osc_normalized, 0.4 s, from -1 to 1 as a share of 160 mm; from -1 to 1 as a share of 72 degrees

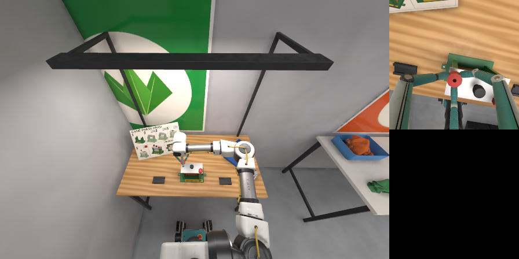R 533 80 184, 0 0 -100, -36 -93 0, 27, tips 0 -19 198, 18 10 199, -18 10 199. Base. Camera 60 -6 1114, 66 -1 -76, -2 -100 0

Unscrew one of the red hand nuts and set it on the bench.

[0.204, 0.229, -0.023, -0.006, -0.006, -0.329, 0.86, 0.000, 0.000, 0.000, 0.000, 0.000, 0.000, 0.000, 0.000, 0.000, 0.000, 0.000, 0.000]
